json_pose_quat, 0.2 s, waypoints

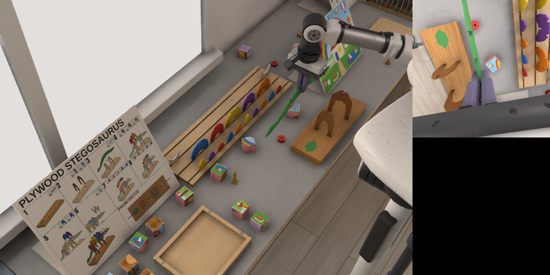R 631 -101 180, 0 2 -100, 96 27 0, 4. Base. Camera -103 800 1232, 53 -38 -75, -59 -81 -1
{"arm": {"position": [0.631, -0.101, 0.180], "rotation": [0.008, -0.605, -0.796, -0.009], "gripper": 0.004}, "base": [0.000, 0.000, 0.000]}

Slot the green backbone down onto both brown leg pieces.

{"arm": {"position": [0.586, -0.145, 0.182], "rotation": [0.004, -0.605, -0.796, -0.006], "gripper": 0.000}}
